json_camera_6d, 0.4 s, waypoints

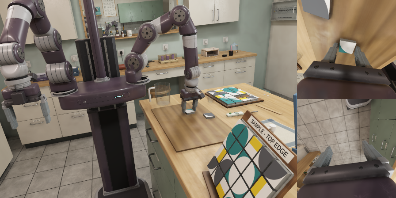R -392 75 703, 9 93 35, 97 -16 18, 94. L 225 56 1165, 3 84 53, -96 17 -22, 54. Base. Camera 515, -9 -93 -35
{"right": {"position": [-0.392, 0.075, 0.703], "rotation": [-0.227, -0.328, 0.917, 0.969, -0.165, 0.182], "gripper": 0.094}, "left": {"position": [0.225, 0.056, 1.165], "rotation": [0.281, 0.507, -0.815, -0.959, 0.174, -0.223], "gripper": 0.054}, "base": [0.000, 0.000, 0.000]}

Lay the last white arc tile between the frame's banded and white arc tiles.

{"right": {"position": [-0.393, 0.076, 0.703], "rotation": [-0.228, -0.328, 0.917, 0.969, -0.165, 0.182], "gripper": 0.094}, "left": {"position": [0.225, 0.057, 1.165], "rotation": [0.281, 0.507, -0.815, -0.959, 0.174, -0.222], "gripper": 0.038}, "base": [0.000, 0.000, 0.000]}
